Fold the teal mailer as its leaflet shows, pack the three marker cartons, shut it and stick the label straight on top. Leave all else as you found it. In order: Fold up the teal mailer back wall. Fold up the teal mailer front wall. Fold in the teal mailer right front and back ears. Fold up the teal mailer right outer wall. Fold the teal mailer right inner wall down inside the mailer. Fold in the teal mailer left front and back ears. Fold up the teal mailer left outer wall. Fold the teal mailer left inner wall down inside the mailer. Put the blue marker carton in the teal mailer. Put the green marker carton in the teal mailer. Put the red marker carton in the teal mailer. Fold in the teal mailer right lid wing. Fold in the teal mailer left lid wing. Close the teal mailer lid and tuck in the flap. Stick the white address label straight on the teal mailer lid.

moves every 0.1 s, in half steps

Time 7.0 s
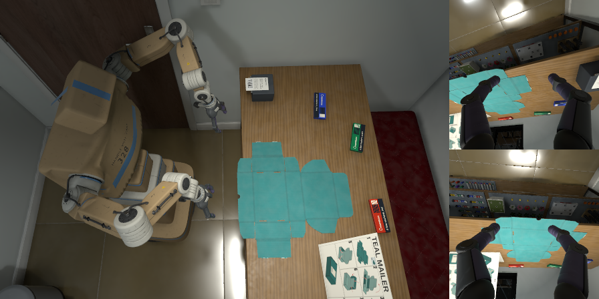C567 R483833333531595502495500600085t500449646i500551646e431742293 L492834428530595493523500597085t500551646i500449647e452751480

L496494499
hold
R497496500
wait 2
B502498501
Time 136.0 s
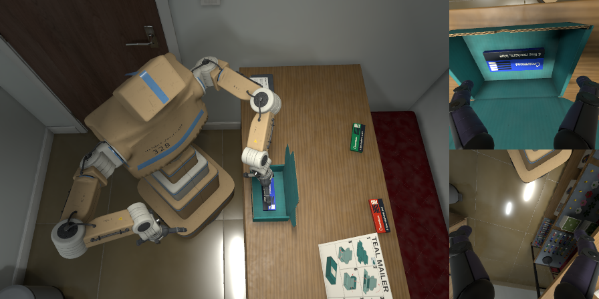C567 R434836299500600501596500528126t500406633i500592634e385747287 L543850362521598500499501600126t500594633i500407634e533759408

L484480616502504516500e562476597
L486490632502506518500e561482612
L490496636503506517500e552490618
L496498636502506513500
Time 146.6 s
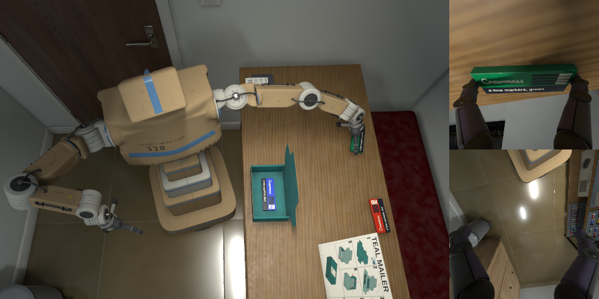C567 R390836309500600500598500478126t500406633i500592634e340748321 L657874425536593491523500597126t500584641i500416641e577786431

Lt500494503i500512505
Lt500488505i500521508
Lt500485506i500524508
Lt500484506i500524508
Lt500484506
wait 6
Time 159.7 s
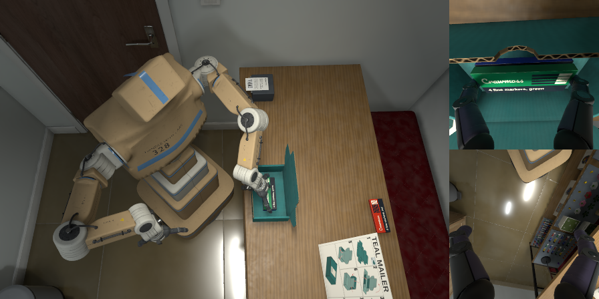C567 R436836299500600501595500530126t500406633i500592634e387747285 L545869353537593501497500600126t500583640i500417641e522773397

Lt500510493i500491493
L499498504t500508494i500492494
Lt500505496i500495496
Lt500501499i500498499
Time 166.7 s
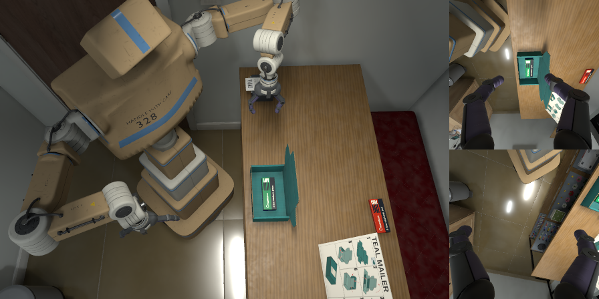C567 R436778299500600501595500530126t500406633i500592634e386699283 L535776408501598479600500504072t500545646i500456647e547707473

Le500494497
hold
hold
hold
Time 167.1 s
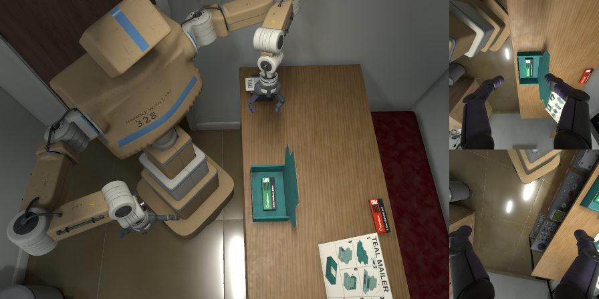C567 R436777299500600501595500530126t500406633i500592634e386698283 L535775409501598479600500504072t500545646i500456647e547706473

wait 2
B500499503
B499497508
B499494514
B499492519
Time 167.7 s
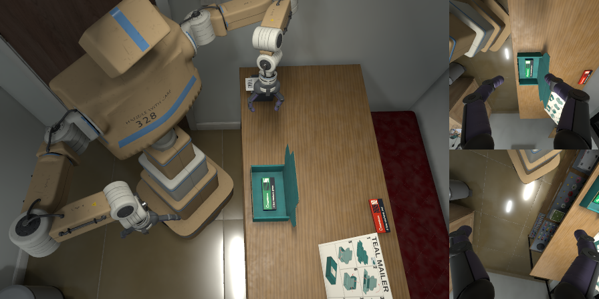C567 R437777299500600500595500532126t500406633i500592634e388698281 L534775410501598479600500506072t500545646i500456647e545706475

L496496499 B498491524
B498489529
B498486534
B498484539
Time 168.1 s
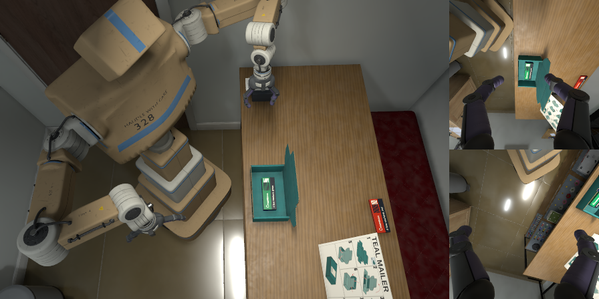C567 R443777297500600500592500540126t500406633i500592634e395698276 L530775416503598479599500514072t500545646i500456647e535706482

B497483543
B497480548
B497478553
B497477558
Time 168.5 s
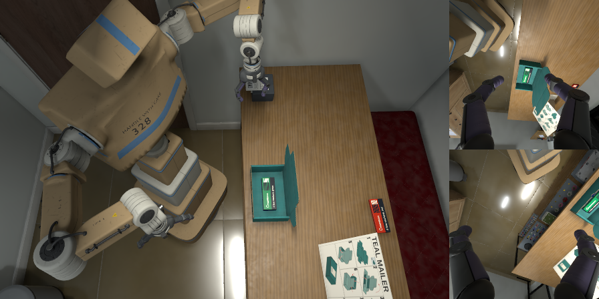C567 R451777295500600500586500552126t500406633i500592634e407698268 L522775425506598480596500527072t500545646i500456647e518706490

B496475562
B496474565
B496472569
B496471573
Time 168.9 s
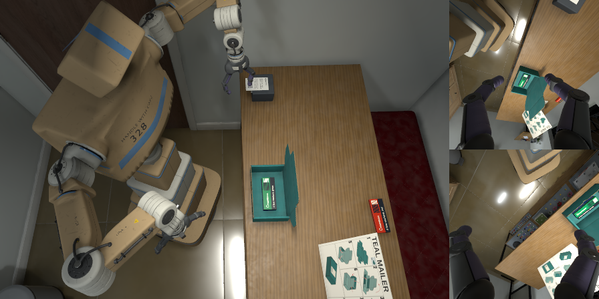C567 R464777294500600500574500567126t500406633i500592634e425698259 L509775435509598481589500545072t500545646i500456647e493706499

B496470575
B496468578
B496467580
B496467582
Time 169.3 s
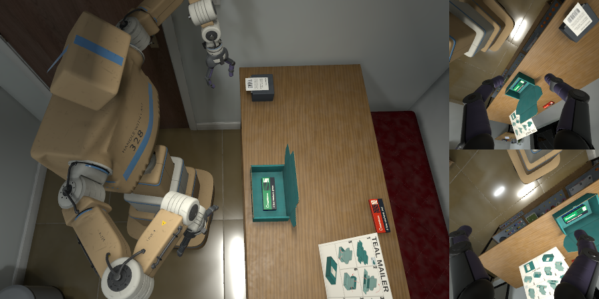C567 R478777297500600500558500581126t500406633i500592634e449698254 L491775444513598484577500563072t500545646i500456647e462706503

B496465586
B496465586
B496465588
B496464591
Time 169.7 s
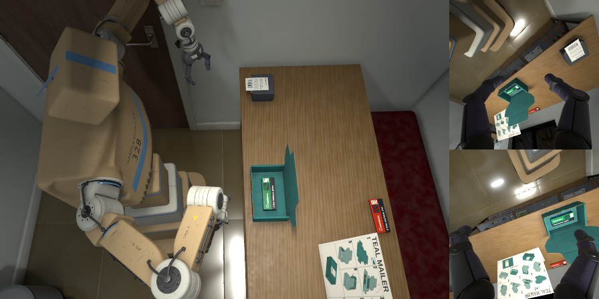C567 R494777303500600500536500593126t500406633i500592634e476698255 L469775449517598488559500581072t500545646i500456647e426706499

B496464590
B496463590
B496463591
B496463592
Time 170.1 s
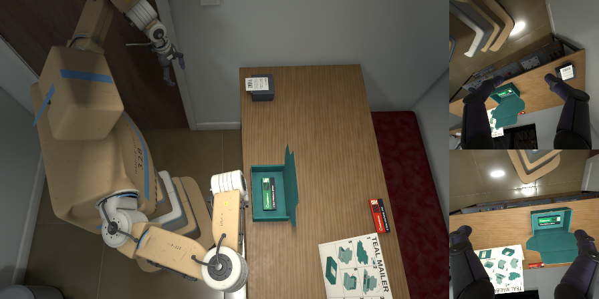C567 R508777314500600500510500599126t500406633i500592634e503698262 L446775448520598492536500593072t500545646i500456647e392706485

B496463590
B496463591
B496464590
B496465587
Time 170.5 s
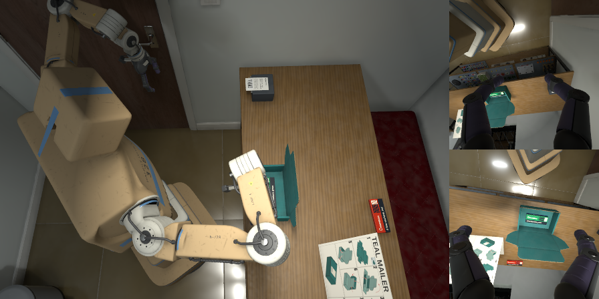C567 R518777328499600500484500599126t500406633i500592634e527698277 L424775442521598498511500599072t500545646i500456647e362706463

B495466584
B496466583
B496466583
B496468580
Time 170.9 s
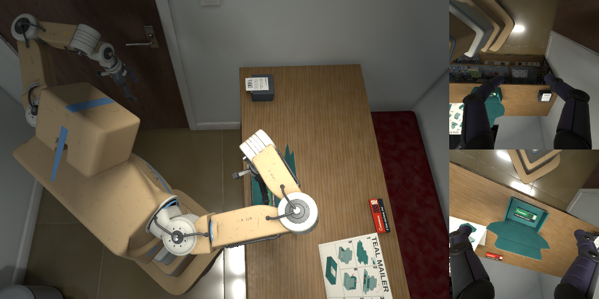C567 R524777340499600500464500593126t500406633i500592634e545698295 L408775432521598502490500599072t500545646i500456647e341706437

B496469577
B496470573
B496471571
B497474565
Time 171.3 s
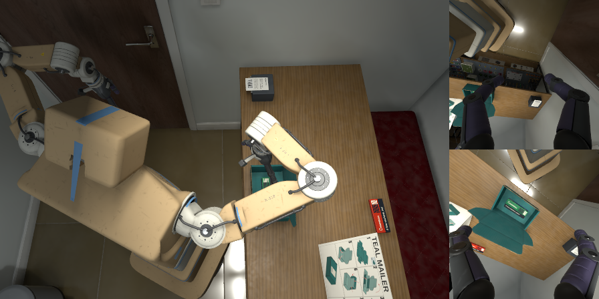C567 R527777356499600500442500582126t500406633i500592634e557698314 L393775417520598507466500594072t500545646i500456647e327706409

B497475563
B497477557
B497478554
B497479551
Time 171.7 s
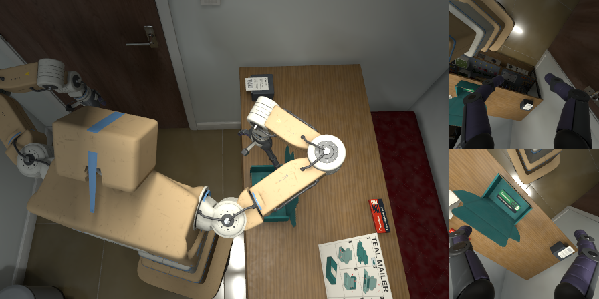C567 R527777368499600500429500571126t500406633i500592634e564698331 L384775405518598510451500587072t500545646i500456647e321706386

B497482546
B497484540
B497486534
B498488530
